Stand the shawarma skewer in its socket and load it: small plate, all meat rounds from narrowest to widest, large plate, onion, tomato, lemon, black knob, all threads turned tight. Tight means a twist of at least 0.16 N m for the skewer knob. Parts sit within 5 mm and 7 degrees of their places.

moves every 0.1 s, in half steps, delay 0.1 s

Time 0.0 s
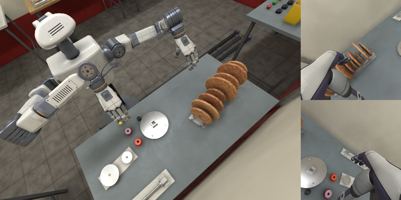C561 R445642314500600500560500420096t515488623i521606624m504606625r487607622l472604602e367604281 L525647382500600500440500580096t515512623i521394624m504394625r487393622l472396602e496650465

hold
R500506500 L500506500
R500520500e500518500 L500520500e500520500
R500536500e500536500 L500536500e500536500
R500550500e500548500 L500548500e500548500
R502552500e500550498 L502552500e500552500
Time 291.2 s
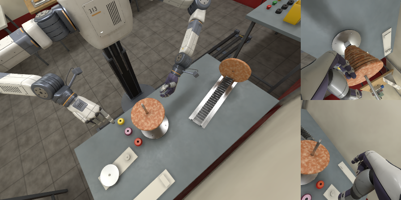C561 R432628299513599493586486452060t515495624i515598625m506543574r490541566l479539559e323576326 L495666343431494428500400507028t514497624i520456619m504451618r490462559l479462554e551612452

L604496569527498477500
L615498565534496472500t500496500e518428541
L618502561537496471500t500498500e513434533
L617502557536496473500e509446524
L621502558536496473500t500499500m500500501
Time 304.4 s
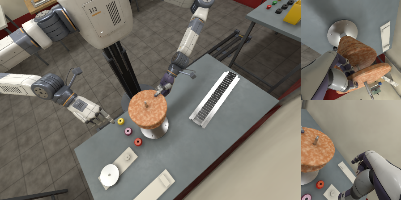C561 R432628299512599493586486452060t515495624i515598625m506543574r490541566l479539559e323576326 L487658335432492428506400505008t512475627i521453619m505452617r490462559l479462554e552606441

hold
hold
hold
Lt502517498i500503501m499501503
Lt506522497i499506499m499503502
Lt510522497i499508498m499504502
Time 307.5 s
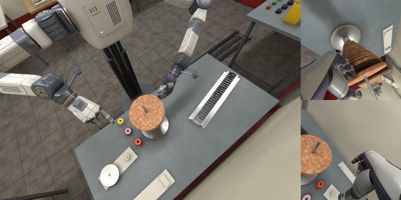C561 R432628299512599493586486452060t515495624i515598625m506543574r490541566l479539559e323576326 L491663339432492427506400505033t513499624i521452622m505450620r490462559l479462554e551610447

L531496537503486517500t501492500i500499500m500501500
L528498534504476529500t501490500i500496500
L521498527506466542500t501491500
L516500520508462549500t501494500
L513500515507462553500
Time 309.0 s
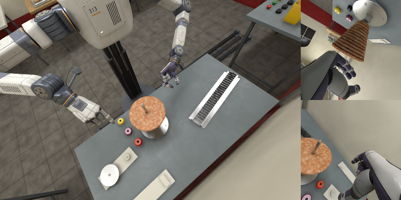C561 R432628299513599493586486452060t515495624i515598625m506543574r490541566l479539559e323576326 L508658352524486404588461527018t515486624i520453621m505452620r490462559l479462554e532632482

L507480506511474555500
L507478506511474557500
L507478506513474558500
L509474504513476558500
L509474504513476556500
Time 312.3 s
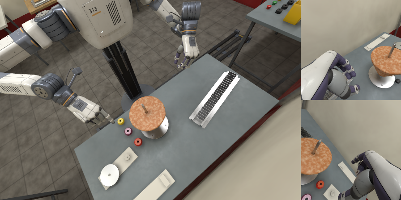C561 R432628299512599493586486452060t515495624i515598625m506543574r490541566l479539559e323576326 L517629360461591484463500593018t515486624i520453621m505452620r490462559l479462554e527643450

hold
hold
B500495500
B500485500
B500473500
B500463500
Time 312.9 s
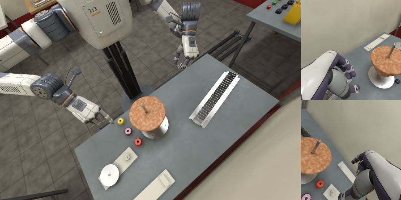C561 R431628298512599493587486452060t515495624i515598625m506543574r490541566l479539559e321576324 L516629359460590484463500593018t515486624i520453621m505452620r490462559l479462554e525643449

B500454500
B500446500
B500441500
B501437500
B501433500
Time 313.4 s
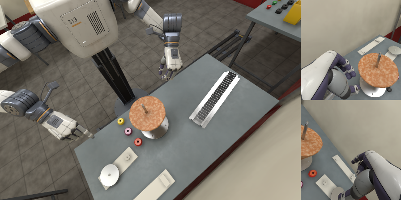C561 R410628283512599493586486452060t515495624i515598625m506543574r490541566l479539559e301576309 L495629344461591484463500593018t515486624i520453621m505452620r490462559l479462554e505643434

B500430500
B500431500
B500434500
B500438500
B500444500
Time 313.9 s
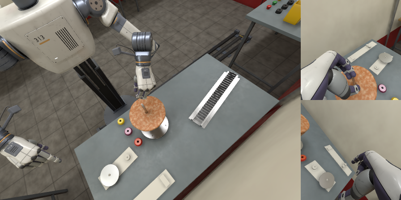C561 R381628261513599493586486452060t515495624i515598625m506543574r490541566l479539559e272576288 L465629321461591485463500593018t515486624i520453621m505452620r490462559l479462554e476643412

B500451500
B501460500
B501469500
B500478500
B499489500
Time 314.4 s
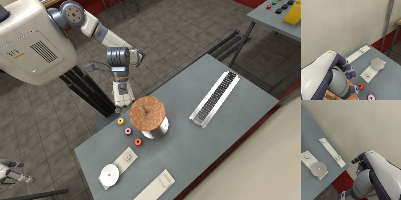C561 R361628246513599493586486452060t515495624i515598625m506543574r490541566l479539559e253576273 L446629306461591485463500593018t515486624i520453621m505452620r490462559l479462554e457643397

hold
hold
hold
hold
hold
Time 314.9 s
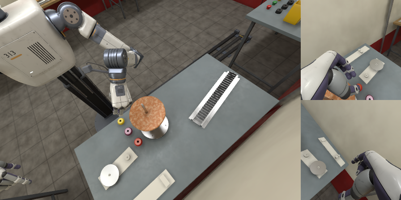C561 R360628245512599493586486452060t515495624i515598625m506543574r490541566l479539559e251576271 L445629306461591484463500593018t515486624i520453621m505452620r490462559l479462554e454643396

hold
hold
hold
hold
hold
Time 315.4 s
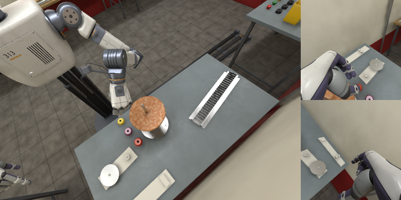C561 R360628245513599493586486452060t515495624i515598625m506543574r490541566l479539559e251576271 L444629305461591484463500593018t515486624i520453621m505452620r490462559l479462554e454643396

R507520497503508496500t500509500i500492500 L491524484500500498500t500495500i497479504m501509482r500499505l500499505
R517544495507518493500t500513500i500488500 L482550468501498496500t500499500i496469504m502506456
R528572492512524490500t500512500i500489500 L474576448503498496500
R537588487513526488500t500512500i500489500 L473590435503498495500i497486500
R543602489515526489500t500505500i500495500 L468600426501498496500i498496500r500499501
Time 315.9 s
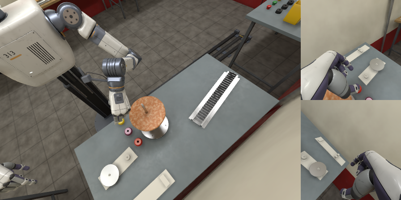C561 R363636244516599496580485442043t515507624i515587626m506543574r490541566l479539559e254578268 L441638300463592485462500593026t515484624i517426625m507460581r490461564l479461559e450646394

R545604489515526489500t501520498i501481498m500500498r500500498l500500498 L469600424m500498497r500499501
R543606489515526489500t500503500i500497500m500500501r500499500l500500501 L469598424498498498500r500499501
R543604489515524489500t500506499i500492499m500500501l500500501 L471596424r500499501
R539596488514522491500t500494501i499506501r500500501e562552476 L472590429
R535586489512520492500e552556486 L477582436r500500501
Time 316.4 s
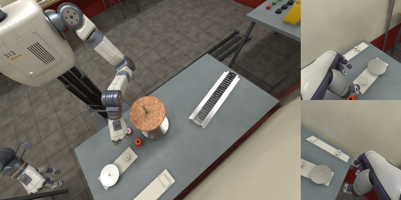C561 R374663241526597505564487424024t515519624i515574625m506543574r490540566l478539559e269589258 L433663281465592485462500592031t515485624i515422625m507456574r490460565l479461559e439652387

R533580488511518494500i500505500e536580505 L480576439e481502463
R533584490512518492500t500498500e523610525 L480578439500500502500e498492461
R531588490512520492500e520622541 L480582437e511482457
R531598488514520493500e526626554 L479590432497500504500e496484448
R531604488516520493500e534624564 L481600433497500504500
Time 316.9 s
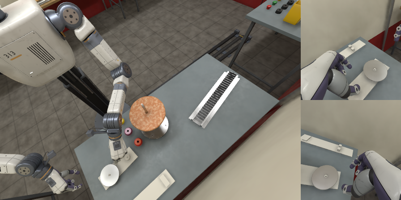C561 R384685239533594511550492414030t515516625i515578625m506543574r490540566l478539560e279611261 L427685264464592486462499593031t515485624i515422625m507456574r490460566l479461559e436651376

R525604489513518495500e539614569 L482604437497502504500
R518596491509514496500e540596565 L484600448497500504500
R511576494505508497500e531570556 L491582465
R507552497e524548542 L497560483
R502526498 L501532494498500500500
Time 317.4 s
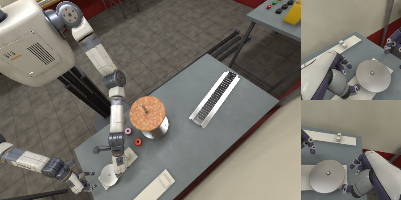C561 R390710236539591517538501407031t515515624i515579625m506543574r490540566l478539560e288637276 L422710250461591485463499593031t515485624i515422625m507456574r490460566l479461559e428648361

hold
L500500498
hold
hold
hold
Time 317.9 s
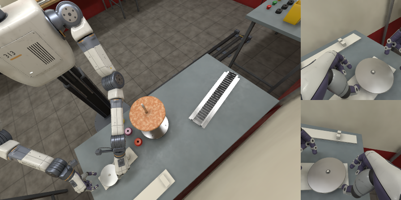C561 R390714236539591516537500407031t515515624i515579625m506543574r490540566l478539560e289640279 L422714249461591484463500593031t515485624i515422625m507456574r490460566l479461559e427647358

R504516499 L498516498
R509532498e523520517 L495532495
R509538498e526526524 L495538495e493486474
R504536499e520522522 L498536498e501484476
R500532500e515516517 L500530498e501484476
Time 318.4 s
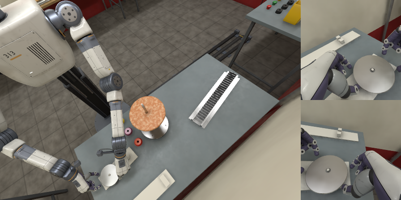C561 R391720236539591516537500407031t515515624i515579625m506543574r490540566l478539560e293643282 L422720248461591484463500593031t515485624i515422625m507456574r490460566l479461559e426645355

R498526502e511514515 L500526500e496488479
R500514500e509508508 L502514500
R500506500e504502503
hold
hold
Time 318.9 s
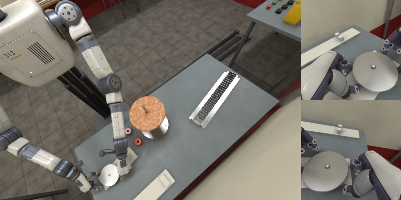C561 R391724236539591516537500407031t515515624i515579625m506543574r490540566l478539560e296646284 L422724248461591484463500593031t515485624i515422625m507456574r490460566l479461559e425642351

hold
L498502500
R504500501 L496502499
R506500501 L495502497
R506500501 L493502496t500500501
R506500501
L496502499
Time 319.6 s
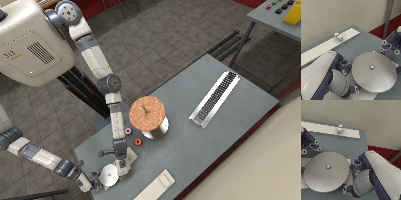C561 R392724236539591516537500407031t515515624i515579625m506543574r490540566l478539560e296646285 L421724248461591484463500593031t515485624i515422625m507456574r490460566l479461559e425642350

R504502501 L494502499
R504502501i500499501
R504500503 L494502499
R504500503 L496500499
R504496501 L496496499
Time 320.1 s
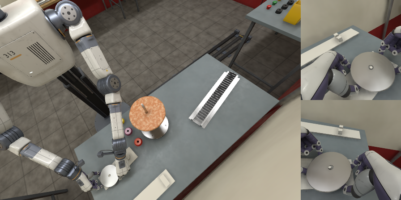C561 R393724237539591516537500407031t515515624i515579626m506543574r490540566l478539560e297646285 L420724248461591484463500593031t514485625i515422625m507456574r490460566l479461559e424642350

R506492501 L496492497
R506486501 L496486497t501500499i501500500
R504480501i500499499 L495482497t502500499
R504476503t502501500 L494478499
R504474503t503501500 L496474499i501501501
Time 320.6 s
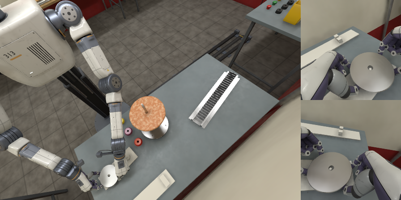C561 R393721237539591516537500407031t513515624i515578626m506543574r490540566l478539560e296646284 L419721247461591484463500593032t513485624i515421625m507456574r490460566l479461559e425643352

R505474503 L496474497t503499500
R506476501 L496476497i501502500
R506482501 L495482497t504499500
Rt504502500
Lt504498500i501502500
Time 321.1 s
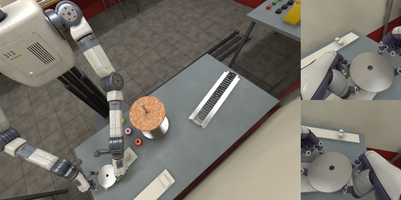C561 R394717237539591516537500407032t513514624i514579625m506543574r490540566l478539560e294645283 L419716247461591484463500593032t514486624i515421625m507456574r490460566l479461559e427644355

Ri501498500 Li501503500
Rt505502500 Lt502496500i501504500
R506492501 L496494497t502492500i501508499m500500498r500499498l500499498
R505476503 L498478500t501490499i501510499m500500497r500500497l501500497
R507456504i502498500 L498458500i501509499m500500497l501499497
R511436506t505503500 L501436504t502496500i501504500m500500497r500500497l501499497
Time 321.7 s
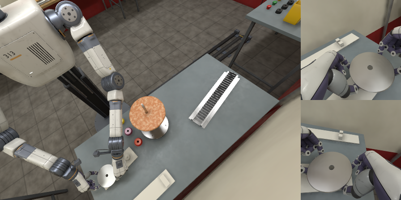C561 R394714237539591516537500407031t515515624i515579625m506543574r490540566l478539560e293644283 L420714247461591484463500593025t513481624i515425625m507456572r490460564l479461557e428645356

R514420509 L507420507t502500500i501500500m500500497r500500497l500500498
R520414512500498500500e491488486 L512414513500498500500t502501500i500499500m500500497l500499498
R523414515500496500500 L515416517500496502500t502502500m500500499r499499499l500500499
R529414518500494498500i500498501 L518418522500494502500i500499500m500500501r499499500l500500501
R533416519500492498500t503503500 L519420526500492500500t502502501m500500502r500499502
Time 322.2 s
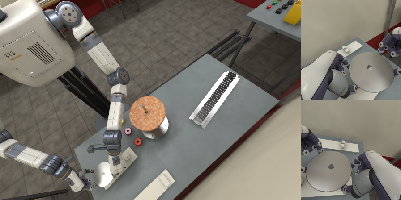C561 R397695240538591516539500408031t516515624i516578625m506543574r490540566l478539560e290641280 L423695251461591483461500592026t513481623i514424625m507456568r490459561l479460554e434646363

R536418522500488500500 L523418529500490500500m500500502r500500502l500500502
R538422524500486500500i500498500 L526422532500490500500m500500502r500500502l500500502e531494529
R542422525500486498500t502504500 L530424535500488502500i501501500
R544426525500486498500 L529428537500486502500m500500502r500500501
R547426528500484500500i501498499 L533428539500486500500t501500500l501501501
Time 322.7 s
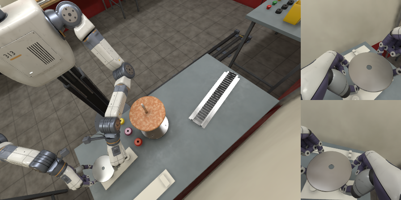C561 R406676245537591520548500412031t516515624i515578626m506543574r490540566l478539560e293636273 L430676259463591480451500587029t514483624i514422625m507456571r490459563l478460557e441646371

R549428531500482500500 L534430542500486500500r500500501
R550430533500482500500 L535432546500484500500
R552434533502484498500e552488484 L535436546500484500500
R556436534500484498500e556490487 L539438547500484500500
R558438536500482498500e560486486 L541440547500484500500
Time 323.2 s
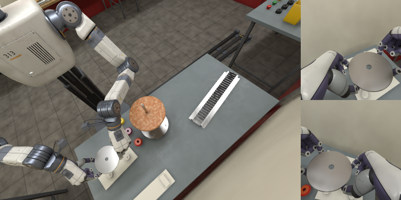C561 R418659253534591525560500420030t515515625i515578625m506543574r490540566l478539560e304632267 L440659270467591474439500579029t514483624i514422625m507456572r490459564l479461558e447645379

R559442539500482500500e564482487 L541444549500484502500
R561444541500482500500t502503499e568482489 L543446550500486502500
R562448544500484500500 L546448552500486500500
R564450546500484498500 L548452555500486500500
R564456548500486498500 L548456555500488500500m500500501
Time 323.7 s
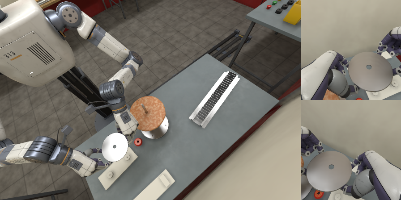C561 R433646262529591530571500430030t515515624i515578625m506543574r490540566l478539560e320628264 L452645282471591470429500570030t514484624i514422625m507456572r490459564l479461558e454642387

R566460548500488500500i500499500 L550460555500488500500
R567464551500490500500t502504500 L554466554500490500500e529476547
R567470553500490500500 L556472555500492500500e526476550
R568478557e567472510 L560478555
R564484556500496498500t502503501e561458502 L558484555500498500500
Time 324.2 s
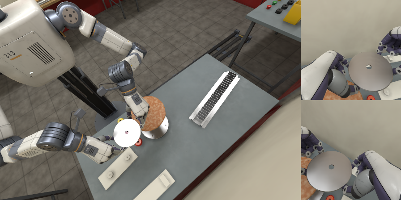C561 R449638275526591533578500437030t515516624i515579625m506543574r490540566l478539560e337623266 L466637296473591467422500563030t514484624i514422625m507456573r490459564l479461558e460638398

R552488545e547458498 L548490545
R538494532t503503501e536472503 L532494531
R521498519t503503500 L517498516
hold
hold
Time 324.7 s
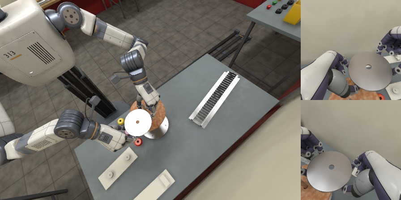C561 R460636283526591533578500438031t514515625i515579625m506543574r490540566l478539560e348615266 L476636305474591467422500562030t514484624i514421625m507456573r490459564l479461558e463634408

Ri501498501
hold
R501498513t504503499 L498496510
R504498531 L500496529
R505498554i501497499e514488501 L502498549
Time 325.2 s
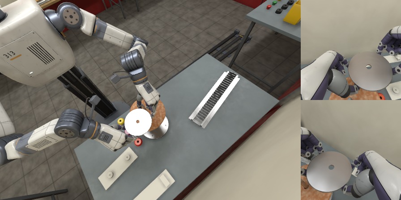C561 R460636284526591533578500438031t515515624i515579626m506543574r490540566l478539560e348615266 L476636306474591467421500562030t514484624i514421625m507456573r490459564l479461558e463634409

R506496571e520484502 L503498566
R505498577e524494511 L503498574
R505500575e527500518 L504500570
R505504564i500499500e524490511 L502504560
R504508550e519486506 L500508547
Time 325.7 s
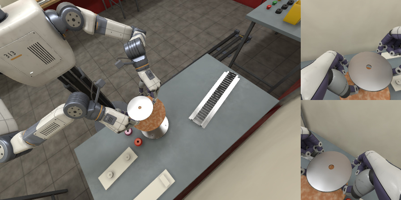C561 R461636301526591533578500438030t515515624i515578625m506543574r490540566l478539560e353614268 L478636323474591467421500562030t514484624i514422625m507456573r490459564l479461558e461631426

R501510533t503504500 L500510531
L499504514
R501500506
hold
hold
